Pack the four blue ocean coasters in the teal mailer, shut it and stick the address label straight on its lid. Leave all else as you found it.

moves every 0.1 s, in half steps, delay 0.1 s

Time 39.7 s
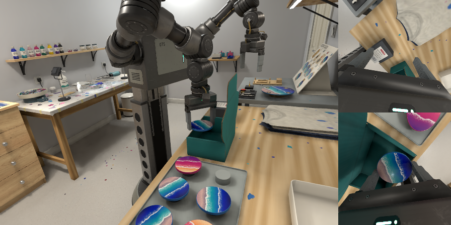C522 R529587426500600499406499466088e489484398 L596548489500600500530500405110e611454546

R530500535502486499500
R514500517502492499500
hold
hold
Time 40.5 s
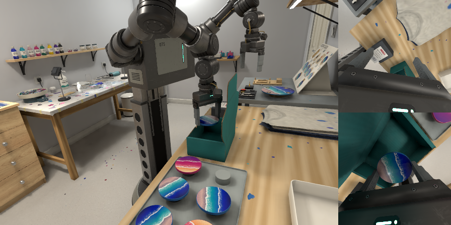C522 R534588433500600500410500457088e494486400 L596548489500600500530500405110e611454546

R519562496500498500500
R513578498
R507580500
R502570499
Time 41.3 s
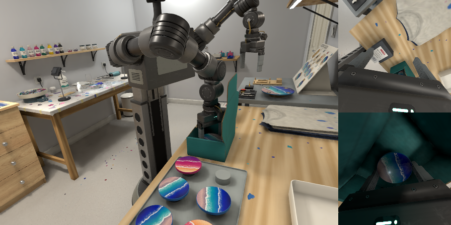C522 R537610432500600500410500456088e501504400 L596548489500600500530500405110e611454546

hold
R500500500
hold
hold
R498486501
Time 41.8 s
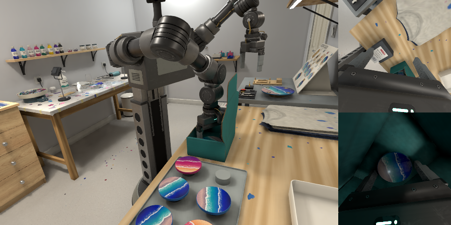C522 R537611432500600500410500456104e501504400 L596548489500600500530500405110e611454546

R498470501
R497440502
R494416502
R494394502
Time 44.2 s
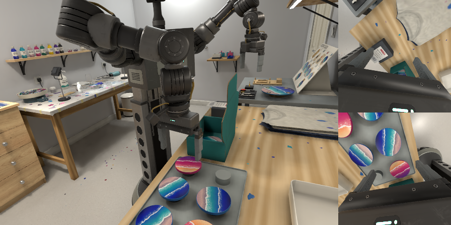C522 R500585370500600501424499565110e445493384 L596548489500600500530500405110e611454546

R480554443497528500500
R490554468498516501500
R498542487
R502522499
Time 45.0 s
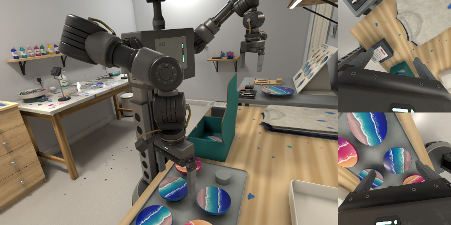C522 R497596361500600500435500576110e446500382 L596548489500600500530500405110e611454546

R496510501
R491520504
R486532505
R489538505499500498500
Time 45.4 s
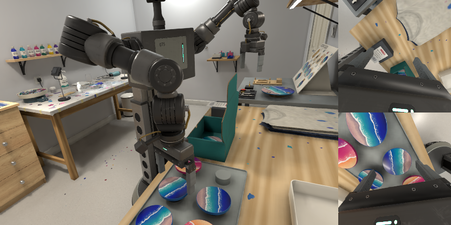C522 R496598361500600500435500576110e445502382 L596548489500600500530500405110e611454546

R492538503
R497530502
R499516498
R500506500
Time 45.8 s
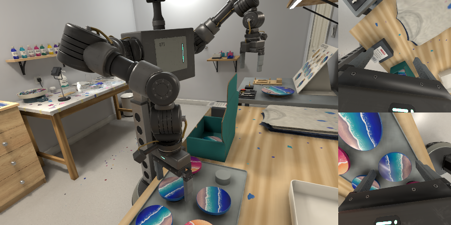C522 R495605362500600500435501576110e445505382 L596548489500600500530500405110e611454546

hold
R501500502500500500471
R500500500
hold
hold
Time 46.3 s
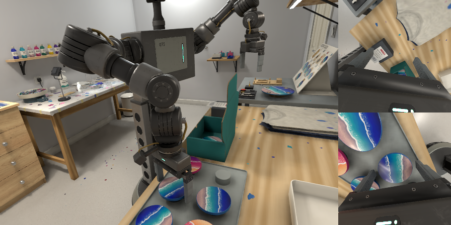C522 R495605361500600500435501576102e445505382 L596548489500600500530500405110e611454546

hold
hold
R500498500
R500488500
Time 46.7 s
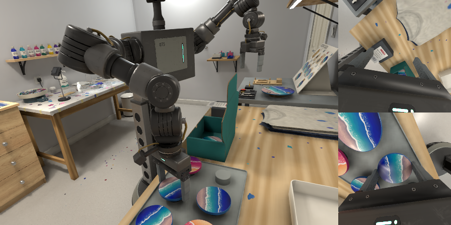C522 R495605361500600500435500576089e445505382 L596548489500600500530500405110e611454546

R500472500
R500446500
R501424504
R510422522500490500500
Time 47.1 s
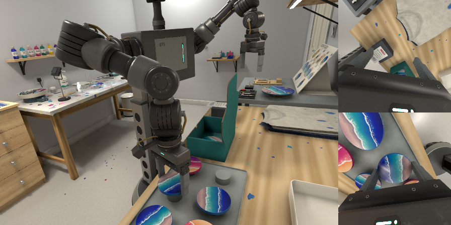C522 R495597361501600499435501576089e443500382 L596548489500600500530500405110e611454546

R521434544501478502500
R529458563501468502500
R534474574500464500500
R535482578500462500500
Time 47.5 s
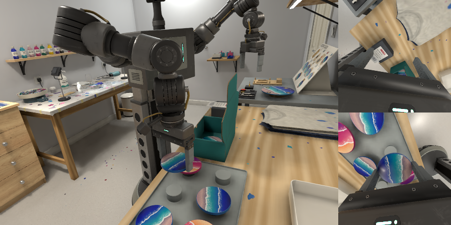C522 R500587372500600499423501563089e444494384 L596548489500600500530500405110e611454546

R532482580500460500500
R531480583501460502500
R531478583501460502500
R531478583502460499500
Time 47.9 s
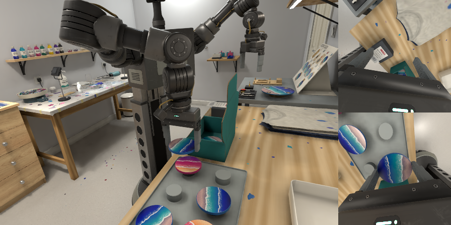C522 R506583388500600499408500540089e450491385 L596548489500600500530500405110e611454546

R532478580502460499500
R532482580502460499500
R533484579501460502500e556474514
R538488578500462500500
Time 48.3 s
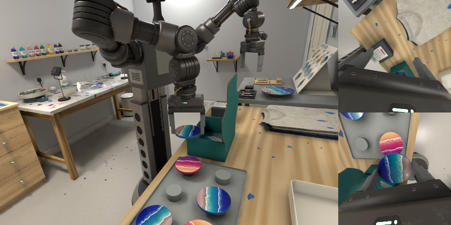C522 R512580403500600500401500515089e458487387 L596548489500600500530500405110e611454546

R541492576500462500500
R546498573500460500500
R549506570501460502500
R556514566500460500500
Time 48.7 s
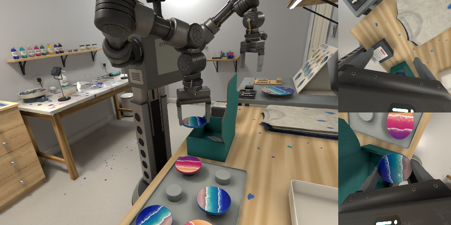C522 R520579418500600499401500488089e472484391 L596548489500600500530500405110e611454546

R559522564502462499500e584508529
R562526557502464499500
R560528551500466500500
R546524538500474500500
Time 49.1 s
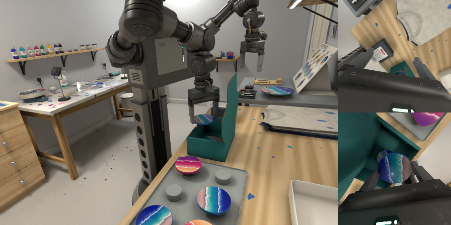C522 R532584429500600500407500464089e488487397 L596548489500600500530500405110e611454546

R533518526500482500500
hold
R505502504
hold
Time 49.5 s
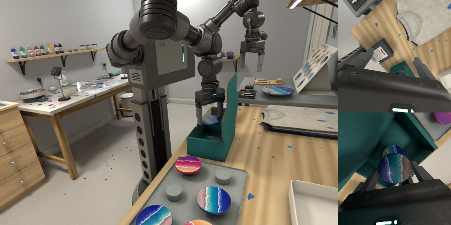C522 R536586433500600500410500456089e494489399 L596548489500600500530500405110e611454546

hold
hold
R502508496
R503520493
R503542490
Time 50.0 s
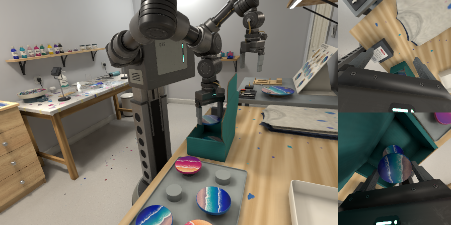C522 R536587433500600500410500457089e494490399 L596548489500600500530500405110e611454546

R505558489
R504572492
R502574496
R500564500
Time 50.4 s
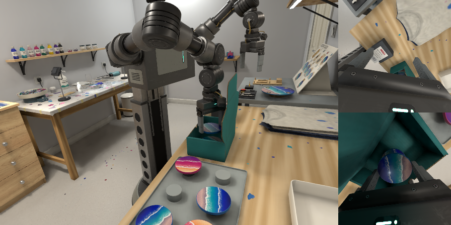C522 R537599431500600500410500457089e497500398 L596548489500600500530500405110e611454546

R500548500
R498534501
R500524500500500497515
R500514500
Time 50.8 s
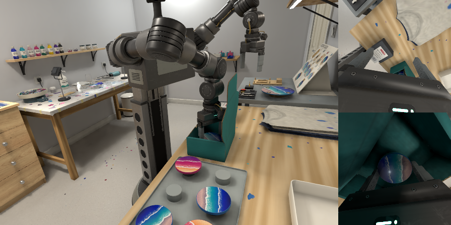C522 R537608431500600500410500457089e498506398 L596548489500600500530500405110e611454546

hold
hold
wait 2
R498486501
R498470501
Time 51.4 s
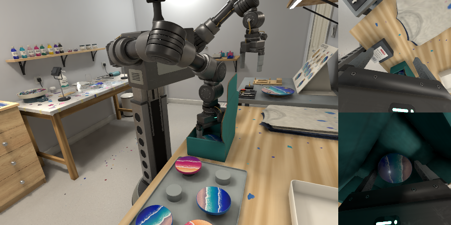C522 R537609431501600500410501457104e498506397 L596548489500600500530500405110e611454546

R496440501e490448502
R494416502500500500507
R491396501
R488394496500504503500
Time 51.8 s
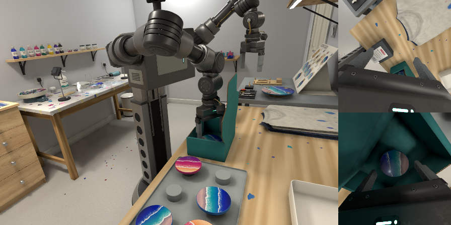C522 R536596431501600500410501456104e494494397 L596548489500600500530500405110e611454546

R469414473500516503500
R451438444501528502500
R439460423500536500500
R440472415500540500500e407482468
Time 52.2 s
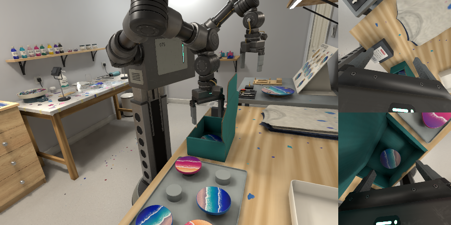C522 R530581424500600500405500468110e481485393 L596548489500600500530500405110e611454546

R446480416501542502500e416488474
R453482416501542502500
R460488415498540501500
R465490412498540501500
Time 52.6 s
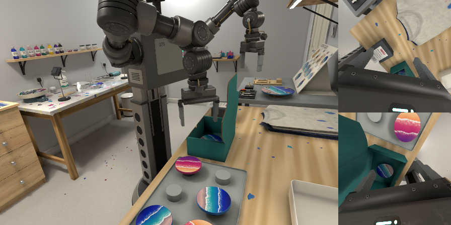C522 R520577408500600500400500495110e465484389 L596548489500600500530500405110e611454546

R474496411500540500500
R480500409500542500500
R487506409500542500500
R493508410498540501500
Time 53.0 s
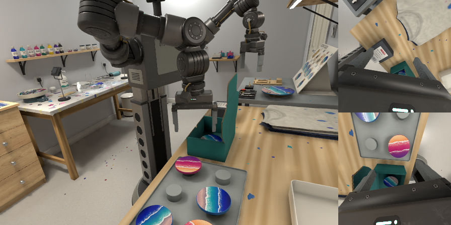C522 R516576392500600501402500519110e458486387 L596548489500600500530500405110e611454546

R501512407498540501500
R506516408498540501500
R515522406498540501500
R523526403497542500500
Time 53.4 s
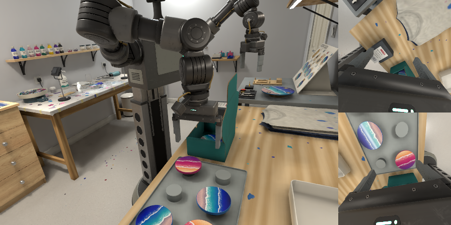C522 R515579372499600501412499548110e461490386 L596548489500600500530500405110e611454546

R530532403497540500500
R534538405497540500500
R533552421498532501500
R526562440498524501500
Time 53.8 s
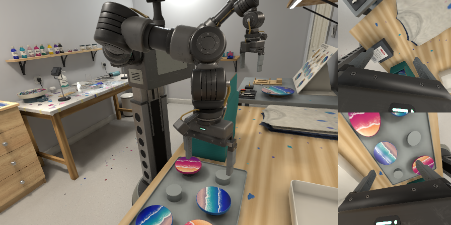C522 R520584356499600500426499568110e470496386 L596548489500600500530500405110e611454546

R516560467497514500500
R507544485499506498500
R503524498
hold
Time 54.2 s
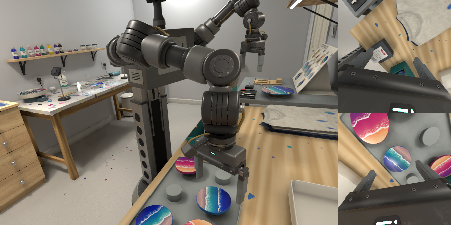C522 R524595348499600500435499576110e481506388 L596549489500600500530500405110e611454546

hold
hold
hold
R493508500
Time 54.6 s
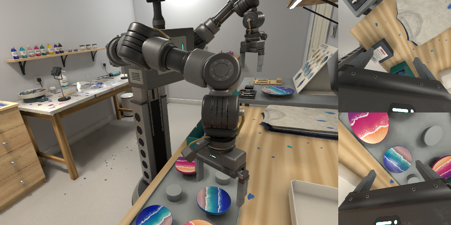C522 R524596348499600500435499576110e481507388 L596548489500600500530500405110e611454546

R487520502
R483534504
R486538505499500498500
R491538504
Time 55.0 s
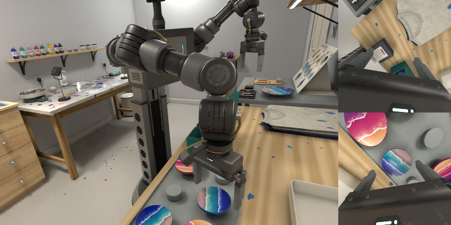C522 R522600348500600500435500576110e478510387 L596548489500600500530500405110e611454546

R494530502
R498518501
hold
hold
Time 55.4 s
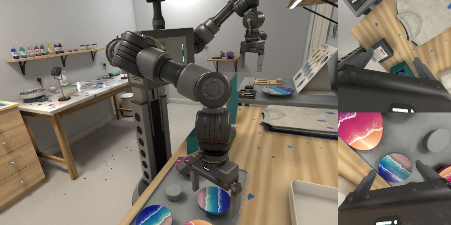C522 R521605348500600500435500576110e477512386 L596548489500600500530500405110e611454546

R500500500500500500471
hold
hold
hold
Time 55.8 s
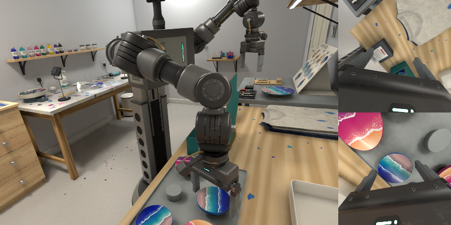C522 R521606348500600500435500576092e477512387 L596548489500600500530500405110e611454546

hold
hold
R500496500
R500486500
R500472500
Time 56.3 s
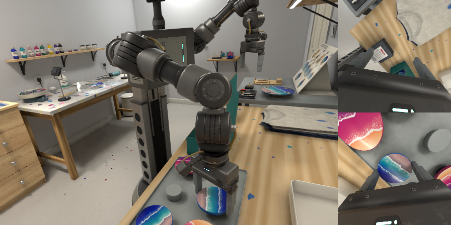C522 R521605348500600500435500576089e477512387 L596548489500600500530500405110e611454546

R501446502
R501422504500498500500
R497416524500490500500
R493430549500480500500
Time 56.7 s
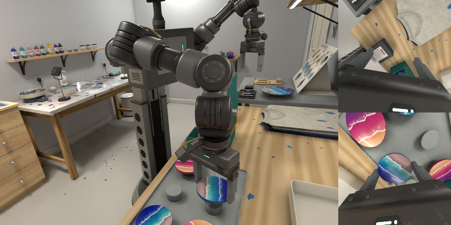C522 R521592350500600499433501574089e474503386 L596548489500600500530500405110e611454546

R490452573501470502500
R486468585501464502500e452456497
R487478592501462502500e456462499
R486480595500460500500
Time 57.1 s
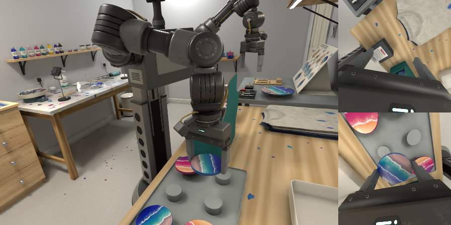C522 R518585365500600499418500558089e464494385 L596548489500600500530500405110e611454546

R488480594502460499500
R489480596503460500500
R490482595501460502500
R495484594501460502500
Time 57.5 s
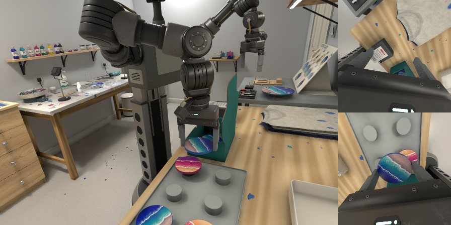C522 R516581383500600499406500534089e459489386 L596548489500600500530500405110e611454546

R500488590501460502500
R505490591503460500500
R511494590503460500500
R518498588502460499500
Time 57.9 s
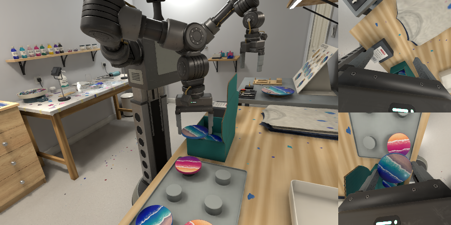C522 R516579401500600499400500508089e462487387 L596548489500600500530500405110e611454546

R526504587500460500500e559488518
R535510585500460500500
R546516583501460502500
R555522581501460502500
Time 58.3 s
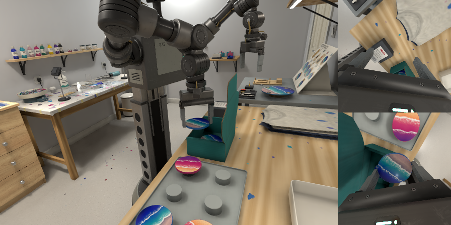C522 R523581417500600499402500480089e474485391 L596548489500600500530500405110e611454546

R559526574500464500500
R559526566502468499500
R547520550502476499500
R530514533502484499500
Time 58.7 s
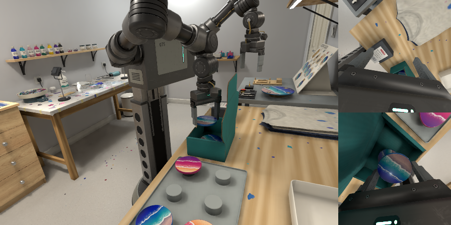C522 R533585430499600500409499460089e490489397 L596548489500600500530500405110e611454546

R515508514
hold
hold
hold
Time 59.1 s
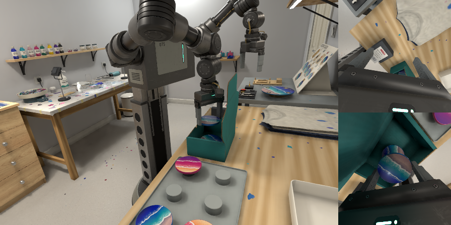C522 R535587432500600500410500457089e493490398 L596548489500600500530500405110e611454546

hold
R502510499
R504526495498500501500
R505554494e517532500
R507572493
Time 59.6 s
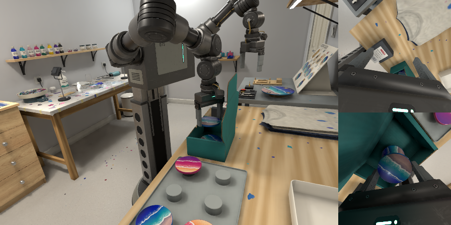C522 R536590432500600500410499457089e494493398 L596548489500600500530500405110e611454546

R505576497499502498500
R502564499
R500546500
R500530500500500500515
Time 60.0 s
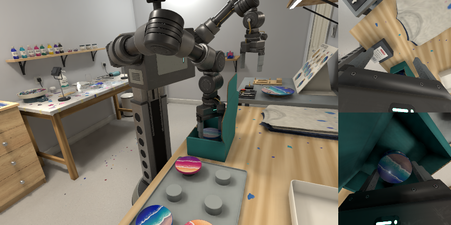C522 R536602431500600499409499458089e497501398 L596548489500600500530500405110e611454546

R500516500
hold
hold
hold
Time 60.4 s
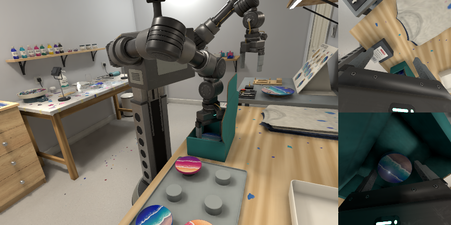C522 R537606431500600499409499458104e498504398 L596548489500600500530500405110e611454546

hold
R498486501
R498470501
R497442502
R492418503500500500507
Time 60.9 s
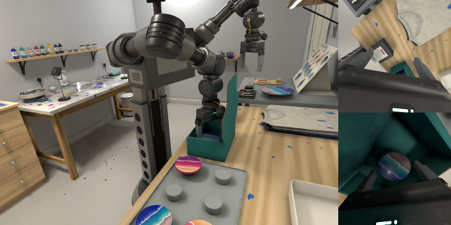C522 R536601431500600499410499457104e497500398 L596548489500600500530500405110e611454546

R487404499500502500500
R480410492500506500500
R459440470500518500500
R439472445500530500500e417474465
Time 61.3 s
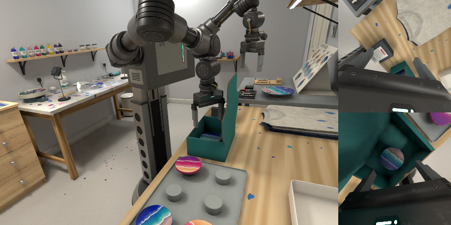C522 R532585429500600499408500462110e489488396 L596548489500600500530500405110e611454546

R427496427503538500500
R427504420502540499500
R430506414500540500500
R435504414498540501500
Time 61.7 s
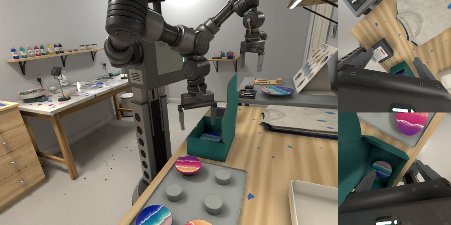C522 R518585414501600500401500487110e470489388 L596548489500600500530500405110e611454546

R442502414500540500500
R444502410500542500500e416508485
R449504406500542500500e427508490
R451504402498542501500e437508493
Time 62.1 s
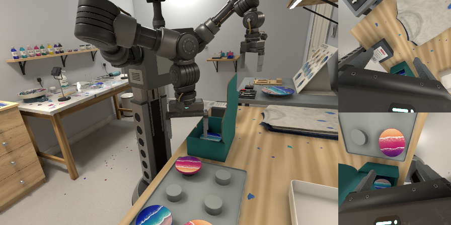C522 R508585396500600500401500515110e453491385 L596548489500600500530500405110e611454546

R456504402500540500500e445514495
R458504402500540500500e453514496
R460504401500540500500e462512498
R459504399498542501500
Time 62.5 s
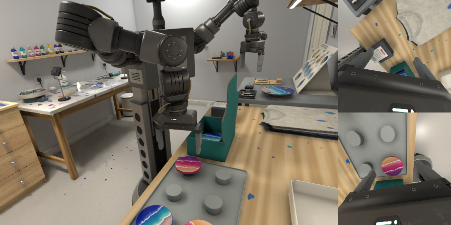C522 R499586377500600501409500541110e443493384 L596548489500600500530500405110e611454546

R460502401498542501500
R460504401498542501500
R460504401500540500500
R459504399500540500500
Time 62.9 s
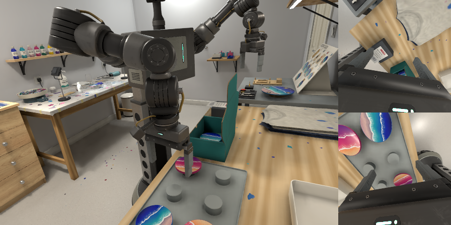C522 R493587360500600500422500562110e441495383 L596548489500600500530500405110e611454546

R457502401497540500500
R456508406498540501500
R460524418498536501500
R470542436500526500500
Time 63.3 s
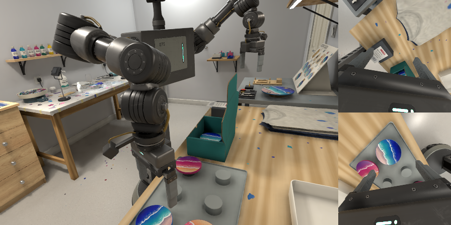C522 R484589339500600501444499583110e444500382 L596548489500600500530500405110e611454546

R482546461497516500500
R493538483
R500520500
R500508503
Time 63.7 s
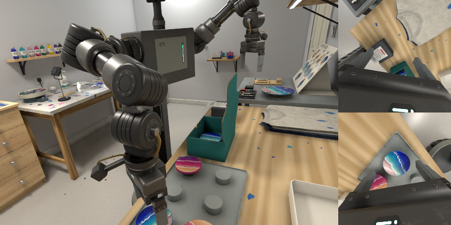C522 R481596334500600500450500586110e447506382 L596548489500600500530500405110e611454546

R501500502
hold
hold
hold
